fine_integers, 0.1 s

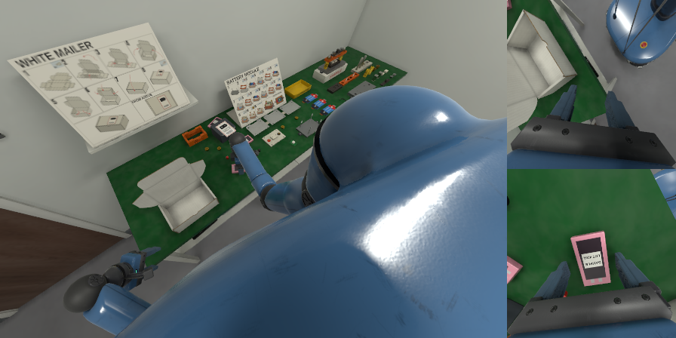R 523 -308 27, 1 0 -100, -84 54 -1, 84. L 340 219 150, 19 -34 -92, -66 65 -38, 54. Base. Camera 82 -43 852, 39 -32 -86, -63 -77 0
52275,-30812,2723,-15132,27498,-86,8363,33975,21943,14955,-11378,28114,-6148,5373,0,0,0

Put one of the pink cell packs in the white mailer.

52124,-30561,1362,-15148,27526,28,5163,33974,21929,14911,-11379,28117,-6145,5373,-18,1,-1
